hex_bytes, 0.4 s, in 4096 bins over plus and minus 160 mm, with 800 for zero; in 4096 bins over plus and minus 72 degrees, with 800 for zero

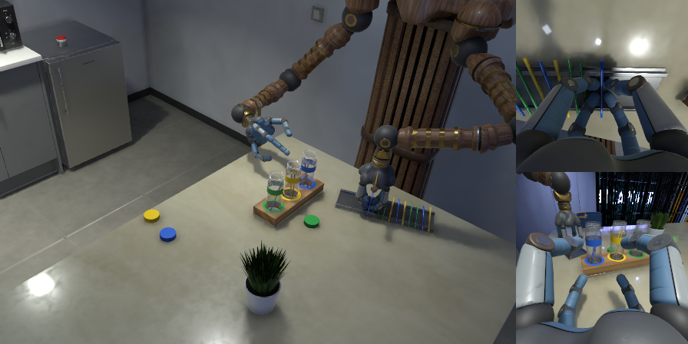R 135 994 1567, 53 0 -85, -60 70 -38, 97, tips 0 -58 179, 59 0 179, 0 58 179, -59 -1 179. L 473 1097 1366, 0 100 0, -89 0 -45, 20, tips 0 20 179, 20 0 179, 0 -20 179, -20 0 179. Base. Camera 1123, 3 58 81, 100 -6 0

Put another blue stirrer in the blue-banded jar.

7FF7FA8048008008008008008008008008008008008008008008008008027F9833800800800F558007CA7E87AB8007DD80284C7D285A8017D2800800800
